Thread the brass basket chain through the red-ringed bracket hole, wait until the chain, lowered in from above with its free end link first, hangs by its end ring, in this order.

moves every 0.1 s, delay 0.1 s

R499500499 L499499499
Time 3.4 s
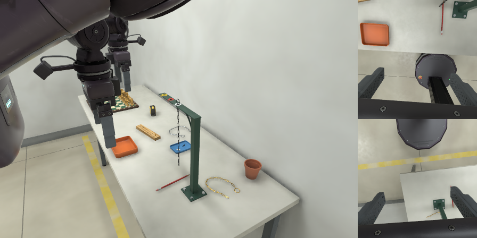C526 R459561363500600500453500588110e494485299 L449563454500600500547500412110e377472461

B501504501
B504515504
R499499500 L499500500 B508529508
B510539511
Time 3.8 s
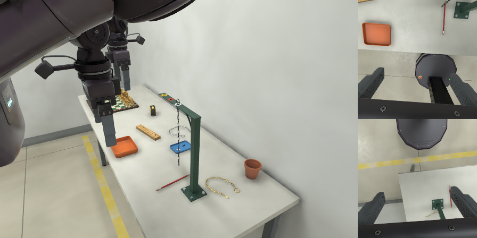C526 R458561366500600501452499588110e494485302 L447563457500600501548501412110e375472464

B511544512
B511543512
B510537510
B506525507
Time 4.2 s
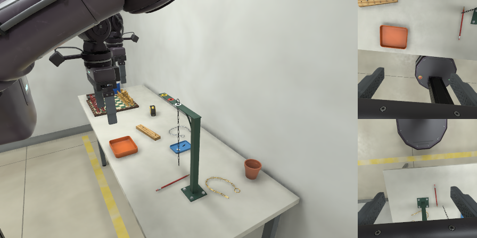C526 R452561391500600499449501586110e491485325 L437564482500600499551499414110e366472482

B503510503
B504502501
B510503501
B518508502
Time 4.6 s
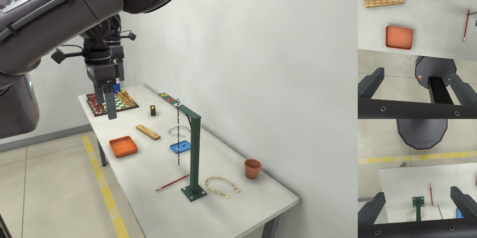C526 R450561395500600500448500586110e490485332 L435563485500600500552500414110e364471489

B527512503
B534516505
B539519506
B543520506
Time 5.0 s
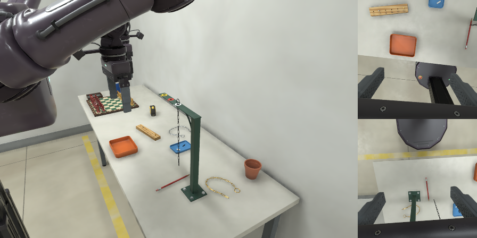C526 R458561405500600500447500585110e497485344 L442563495500600500553500415110e370472499

B545520505
B546521506
B545521506
B544520506
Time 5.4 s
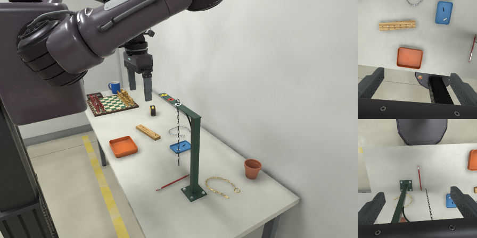C526 R469561425500600500446500584110e510485364 L452563515500600500554500416110e379472517

B541518505
B536516505
B530514504
B523511503
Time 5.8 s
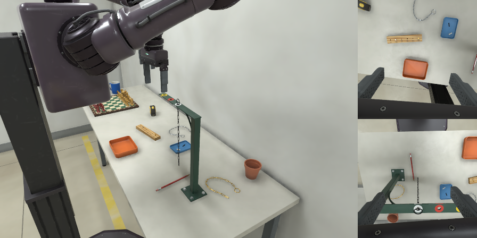C526 R481561446500600499444500583110e521485383 L461564535500600499556500417110e388472533

B515507502
B507503501
hold
hold
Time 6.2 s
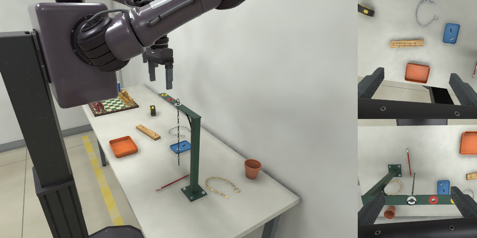C526 R484561451500600500444500583110e526484391 L464564540500600500556500417110e391472540

hold
hold
hold
hold
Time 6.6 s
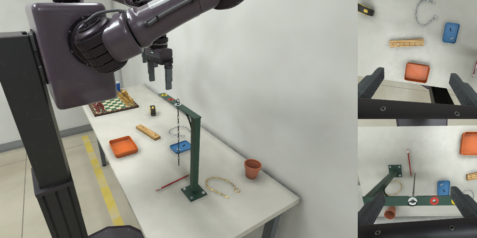C526 R483561450500600500444500583110e525485391 L464563540500600500556500417110e391472540

hold
hold
R504499496500502500460
R512500494500506500460e499497487
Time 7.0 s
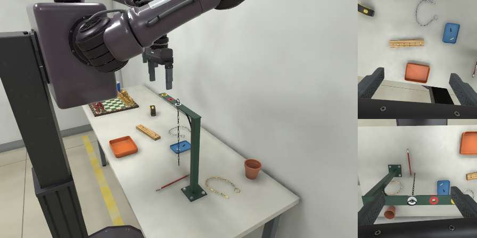C526 R484561450500600500444500583110e525485391 L464563540500600500556500417110e391472540

R524500492500510500460e497492476
R534500489500513500500e495490468
R542499486500515500500e491488465
R547499485501516499460e488487467
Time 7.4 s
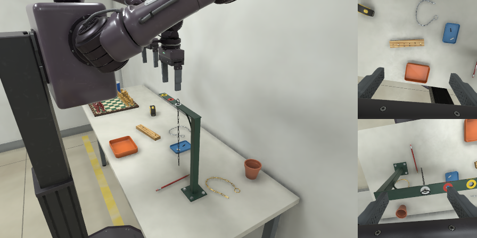C526 R496561447499600499459500591091e524482381 L464564540500600500556500417110e391472540

R548499485501517499460e487487472
R548499484500517499500e490492479
R549499485500516499500e494497485
R549500486500516499500e489488492
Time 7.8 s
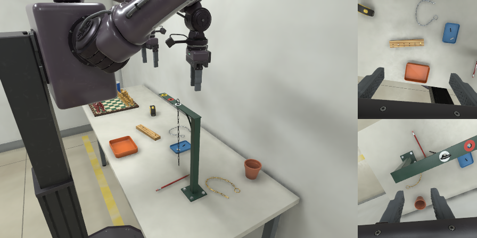C526 R518561440499600500484500599044e519477368 L464563540500600500556500417110e391472540

R548500485500516499500e484478500
R548499485500516499500e486480505
R548502485500516499500e495490509
R547508485500516499500
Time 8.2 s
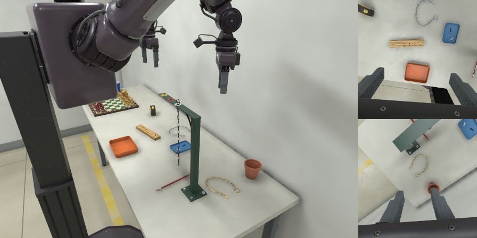C526 R537561434500600500505500600044e513470365 L464563540500600500556500417110e391472540

R543518486500516499500e514515508
R537527488500516500500e521527505
R525536492500517500500e523535503
R513543495500517499500e521537502
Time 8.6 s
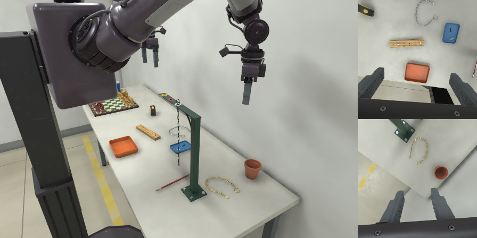C526 R558570428499600500533500594044e518476367 L464563540500600500556500417110e391472540

R504549497500516499500e519537502
R499552499500516499500e517538503
R498554500500516499500e515539505
R498554500500516500500e512537507
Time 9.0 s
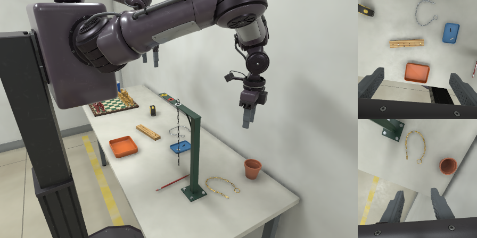C526 R560593427500600500556500583044e526492367 L464563540500600500556500417110e391472540

R498554500500516500500
R499553500501516499500
R499553500501516499500
R498553499500516500500
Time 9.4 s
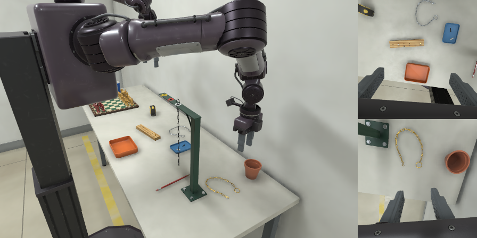C526 R561617427500600500575500566044e530507370 L464563540500600500556500417110e391472540

R498553500500516500500
R498552500501516499500
R499549500501516499500
R499544500501516499500
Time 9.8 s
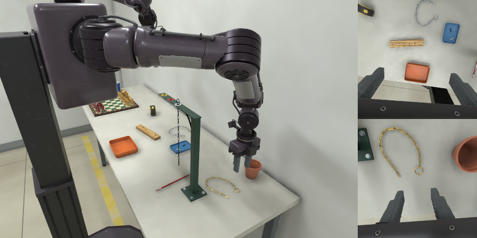C526 R560642427500600499589500546044e532521377 L464563540500600500556500417110e391472540

R498536500500514500500
R498527500500511500500
R499517500501506499500
R499509499501502499500
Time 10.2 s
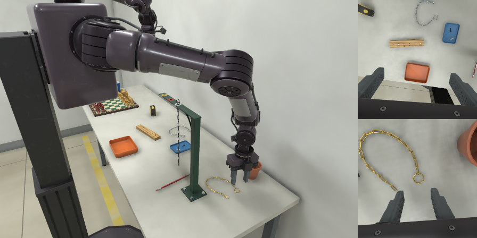C526 R560657427500600499596501527044e531533383 L464563540500600500556500417110e391472540

R499504499
R499501500500500500500
R499499500
hold
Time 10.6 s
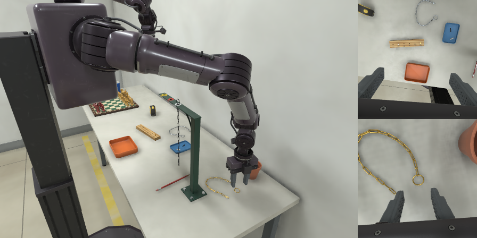C526 R560659427500600500596500526044e531535384 L464563540500600500556500417110e391472540

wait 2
R499498499
R498498499
hold
R499499499
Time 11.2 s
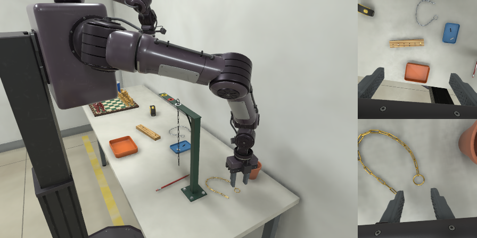C526 R560658427500600500596500527044e531534384 L464563540500600500556500417110e391472540

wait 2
R500505502
R500512504
R499518506
R500521506
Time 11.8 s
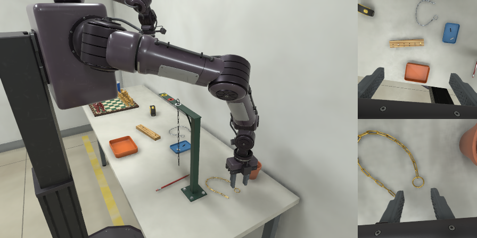C526 R560661428500600500596500527044e530537386 L464563540500600500556500417110e391472540

R500517504
R499511500
R499506499
R499503499
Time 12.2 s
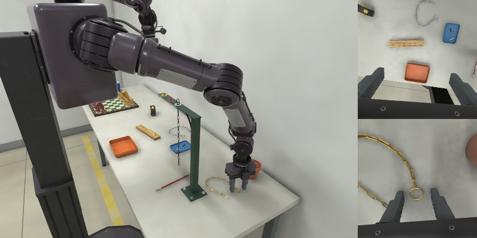C526 R560669430500600500596500526044e528543391 L464563540500600500556500417110e391472540

R500501499
hold
hold
hold
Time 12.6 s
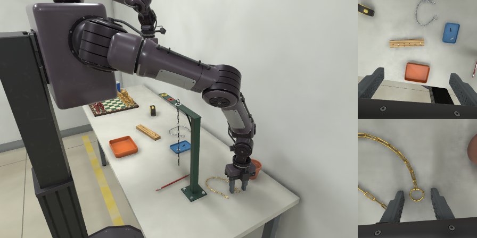C526 R560670430500600500596500527044e528543392 L464563540500600500556500417110e391472540

R499501499500500500460
R499501499500500500460
R499501499500500500460
hold
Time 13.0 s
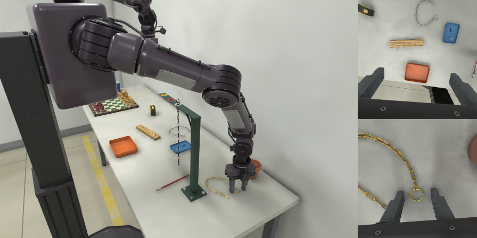C526 R560670430500600500596500527042e528543392 L464563540500600500556500417110e391472540

R499501499500500500466
hold
hold
hold
hold
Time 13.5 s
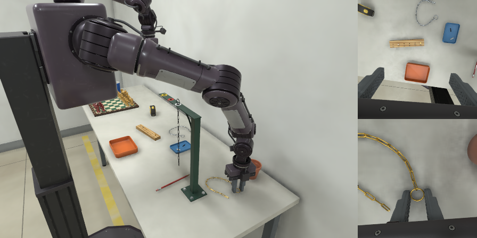C526 R560670430500600500596500526023e528543392 L464563540500600500556500417110e391472540

hold
hold
R499499499 L500498499
R499493499e498495503 L500491499e504491500
R500483499e498486504 L499482499e504482500
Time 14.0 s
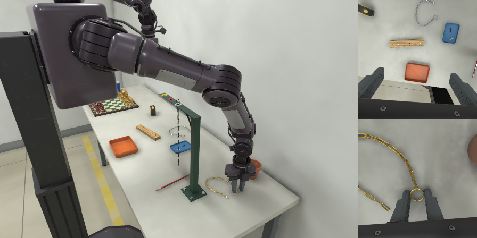C526 R560669430500600500596500527023e528543392 L464563540500600500556500417110e391472540

R500476499e499479503 L498477499e503478500
R498473499e501477501 L497474499e503478499
R498475499e500479501 L498476499e504479499
R499478500e499481503 L499479499e505479500
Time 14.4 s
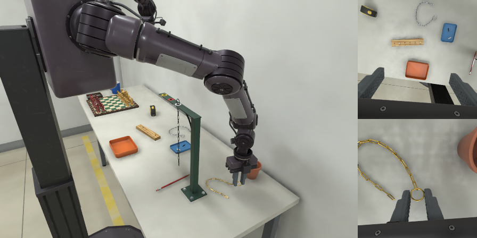C526 R561659430500600500596500526023e528534391 L464552540500600500556500417110e391463540

R500480500e498483505 L499481500e505480500
R500485500e497486507 L499485500e505481502
R499493499e497494506 L499493499e505489502
hold
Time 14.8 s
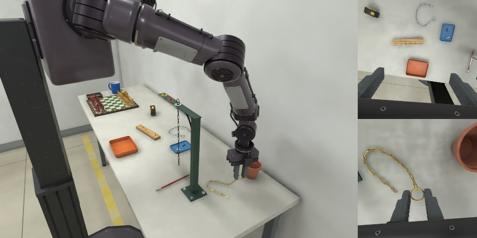C526 R561652430500600500596500526023e528526392 L464545540500600500556500417110e391454540

hold
hold
L499498499
hold
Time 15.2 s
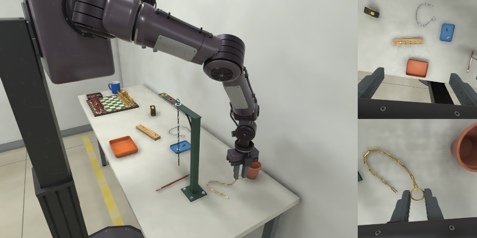C526 R561652430500600500596500526023e527525392 L464545540500600500556500417110e391453540

R498497499
R498492499
R499486499
R500476499
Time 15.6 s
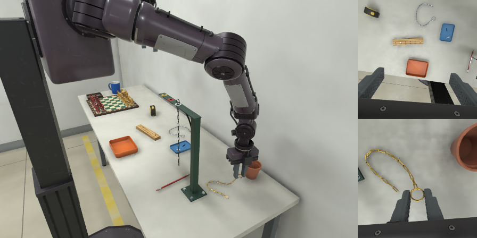C526 R560650430500600500596500526023e528524391 L464545540500600500556500417110e391453540

R500466500
R499456499
R499450499
R499446499
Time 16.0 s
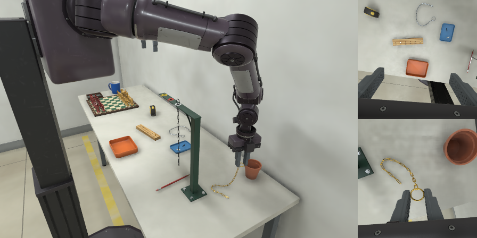C526 R561636430500600500596500526023e531514384 L464545540500600500556500417110e391453540

R499445499
R499445499
R499445499
R499445500
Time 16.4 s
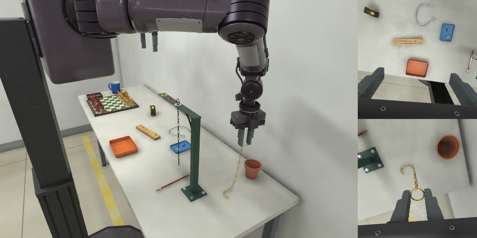C526 R561609430500600500596499526023e532501374 L464545540500600500556500417110e391453540

R499445500
R499445499e497476495
R499444500e496475495
R499445500e495475496
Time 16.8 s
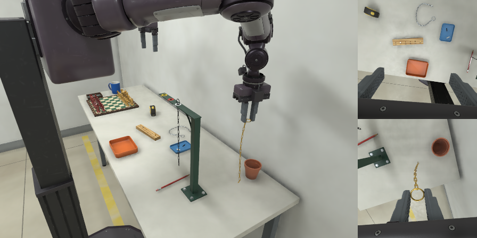C526 R561585430500600500596500527023e530490368 L464545540500600500556500417110e391453540

R498445500e494472499
R498445500e493468503
R499445500500500500500e490463504
R499445500e488463505
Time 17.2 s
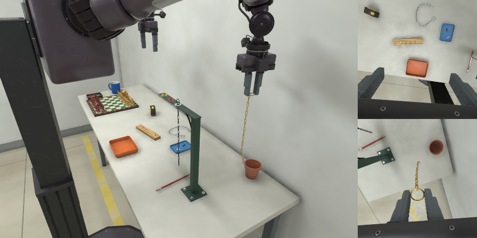C526 R561560430500600501596500527023e527477365 L464545540500600500556500417110e391453540

R499444499e486463508
R499445500500500501500e482461511
R498445500501500501500e480461513
R496445501e478463514
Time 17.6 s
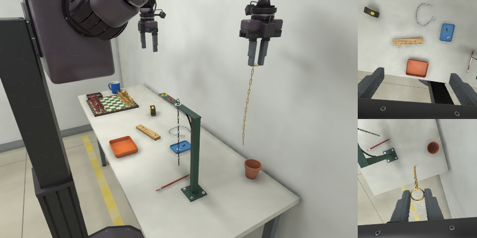C526 R561536430500600502596500527023e520461367 L464545540500600500556500417110e391453540

R493445503e477466517
R488446505e475468519
R482450507500500500500e474471519
R477458511e475475517
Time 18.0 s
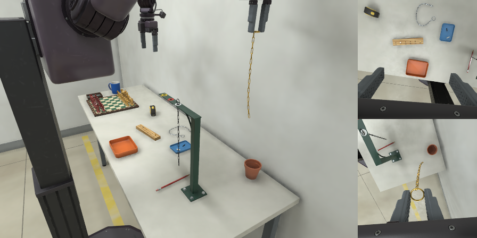C526 R557512432500600502596500526023e509445372 L464545540500600500556500417110e391453540

R472468513e478480514
R467479515e479484509
R463489517501500501500e483489503
R458495519
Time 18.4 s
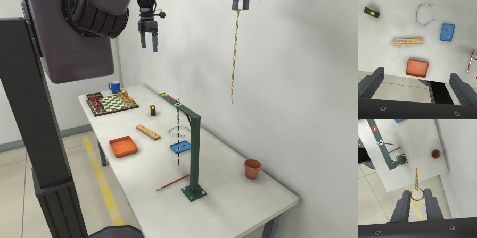C526 R544499439500600502596499526023e498435377 L464545540500600500556500417110e391453540

R455499521
R453500522
R453500523501500501500
R453500523
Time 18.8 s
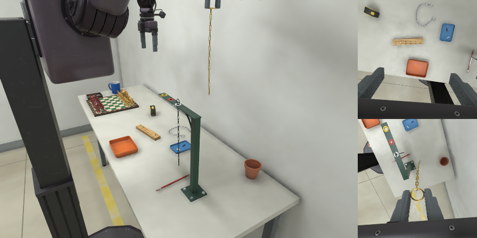C526 R524499449500600503596500526023e495434376 L464545540500600500556500417110e391453540

R454500521
R458500519501500500500
R463499517502500501500
R469499514e499499510
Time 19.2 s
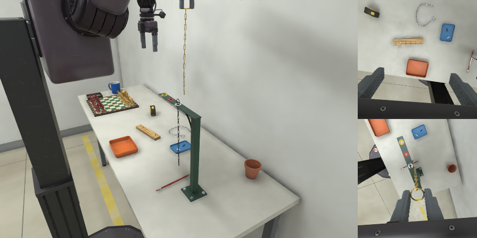C526 R505499459500600504596499526023e495433379 L464545540500600500556500417110e391453540

R474500511
R480500509
R485500506501500500500
R490499503
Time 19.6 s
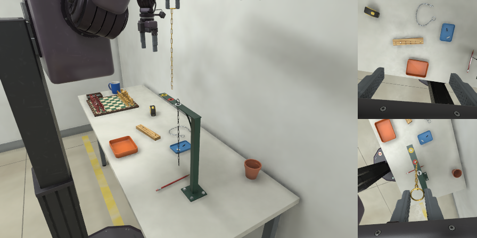C526 R495499465499600505596500526023e495433383 L464545540500600500556500417110e391453540

R494499501
hold
hold
hold
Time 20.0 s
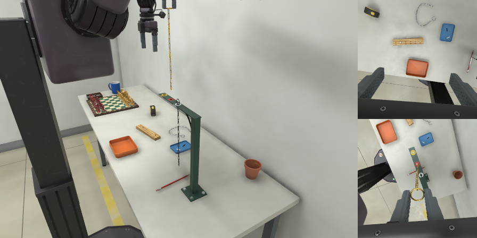C526 R493499466499600505596500526023e495433384 L464545540500600500556500417110e391453540

hold
hold
R500500497
hold
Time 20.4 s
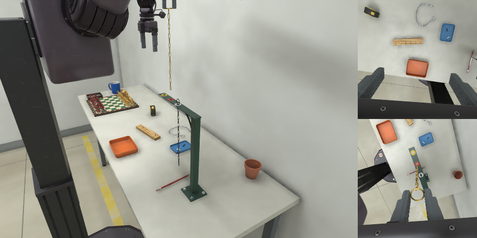C526 R493499466499600505597500526023e495433384 L464545540500600500556500417110e391453540

R500500497
hold
hold
hold
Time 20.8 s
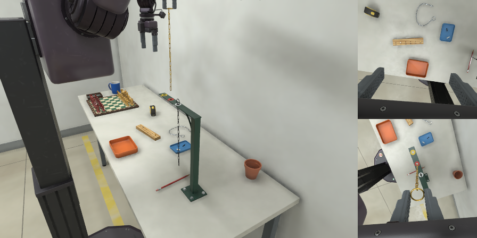C526 R493499465499600505597500526023e495433384 L464545540500600500556500417110e391453540

hold
hold
hold
hold
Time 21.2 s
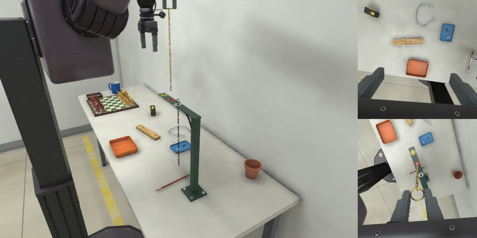C526 R493499465499600505597500526023e495433384 L464545540500600500556500417110e391453540

R499501498
R499503498
R499506497
R499509497
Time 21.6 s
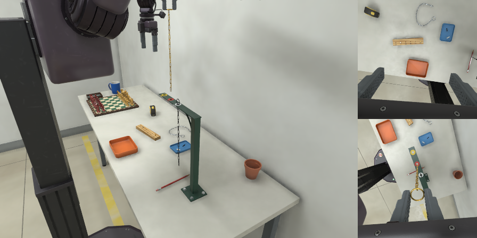C526 R493499466499600505597500526023e495433384 L464545540500600500556500417110e391453540

R500510497
R500510498501500500500
R499511498
R499512498
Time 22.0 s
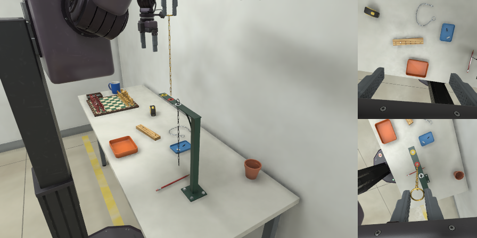C526 R493505465499600506596500526023e498435383 L464545540500600500556500417110e391453540

R499512498
R499512498
R500513498
R500516498
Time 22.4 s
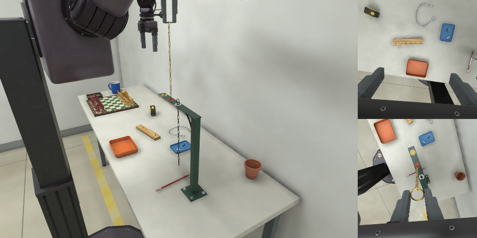C526 R493510465499600506596500526023e501437384 L464545540500600500556500417110e391453540

R499524498
R499531498
R500536498500500500500e512510509
R500540498e512511512
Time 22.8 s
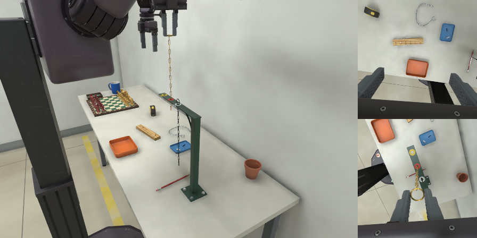C526 R493522465499600505596500526023e506441386 L464545540500600500556500417110e391453540

R499541498500500500500e513513515
R499541498499500500500e512514517
R500542498
R499542499
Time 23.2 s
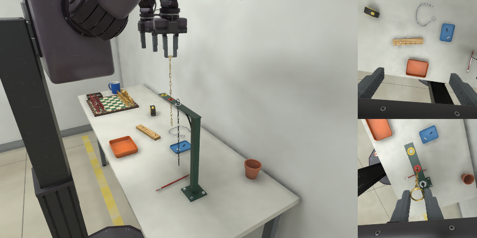C526 R493539465499600504597500526023e512446392 L464545540500600500556500417110e391453540

R499541499500500499500
R500541498499500499500
R500541498
R500540499500500500500e506518522
